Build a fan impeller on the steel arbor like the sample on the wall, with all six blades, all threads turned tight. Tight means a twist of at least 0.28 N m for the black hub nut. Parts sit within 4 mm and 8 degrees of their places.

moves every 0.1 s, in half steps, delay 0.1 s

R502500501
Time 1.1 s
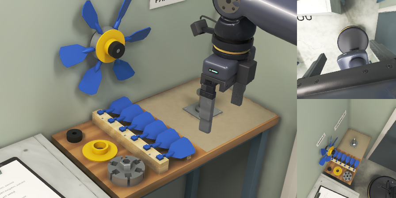C532 R539626440500600500559500581110e608572392

B504498499
B513493497
B525487495
B537480492
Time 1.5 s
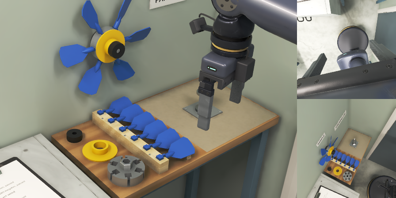C532 R538625444500600500560500580110e607572394

B545476490
B550473489
B551472489
B550472489
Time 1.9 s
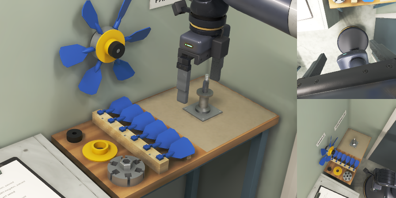C532 R530626468500600500562500578110e598572413

B546475489
B538479491
B528485494
B515492497
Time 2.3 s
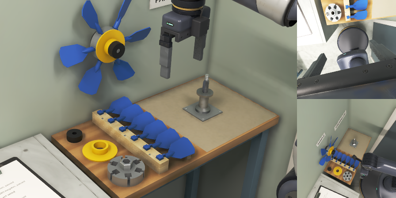C532 R523626491500600499564500577110e590572435

hold
hold
hold
hold
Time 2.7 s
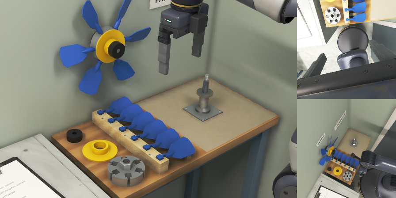C532 R523625492500600500565500576110e588572439

hold
hold
hold
R493516501
R484536502
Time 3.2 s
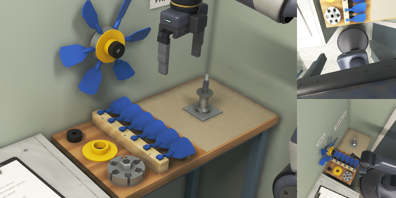C532 R523626492500600500565500576110e588572439

R474558504
R467576505500500500494
R462586507500502500500
R460588506500502500485
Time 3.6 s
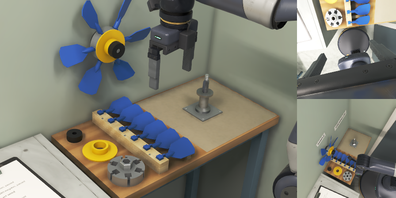C532 R517638493500600500565500576107e584572442

R460588506499504502500
R458590506501506503471
R458590506502508501500
R456588507500512500468
